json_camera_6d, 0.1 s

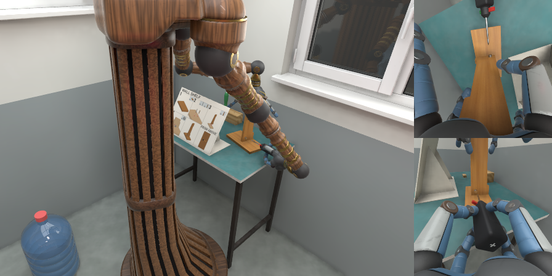R 351 72 1694, -38 -31 87, 69 54 49, 34, tips 0 -27 176, 30 -8 178, 12 27 176, -22 9 175. L 269 -148 1792, -3 86 51, -34 47 -81, 90, tips 0 55 179, 146 0 157, 0 -55 179, -146 0 158. Base. Camera 964, 5 -86 -50
{"right": {"position": [0.351, 0.072, 1.694], "rotation": [0.623, -0.783, -0.005, 0.685, 0.542, 0.487], "gripper": 0.034, "thumb": [0.000, -0.027, 0.176], "index": [0.030, -0.008, 0.178], "middle": [0.012, 0.027, 0.176], "ring": [-0.022, 0.009, 0.175]}, "left": {"position": [0.269, -0.148, 1.792], "rotation": [0.938, 0.205, -0.279, -0.345, 0.472, -0.812], "gripper": 0.090, "thumb": [0.000, 0.055, 0.179], "index": [0.146, 0.000, 0.157], "middle": [0.000, -0.055, 0.179], "ring": [-0.146, 0.000, 0.158]}, "base": [0.000, 0.000, 0.000]}

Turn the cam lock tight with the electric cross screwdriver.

{"right": {"position": [0.344, 0.069, 1.704], "rotation": [0.622, -0.783, -0.004, 0.686, 0.543, 0.484], "gripper": 0.020, "thumb": [0.001, 0.003, 0.157], "index": [-0.020, -0.003, 0.140], "middle": [0.003, -0.016, 0.147], "ring": [0.014, 0.004, 0.149]}, "left": {"position": [0.267, -0.130, 1.802], "rotation": [0.938, 0.212, -0.274, -0.343, 0.462, -0.818], "gripper": 0.091, "thumb": [0.000, 0.055, 0.179], "index": [0.146, 0.000, 0.158], "middle": [0.000, -0.055, 0.179], "ring": [-0.146, 0.000, 0.157]}, "base": [0.000, 0.000, 0.000]}
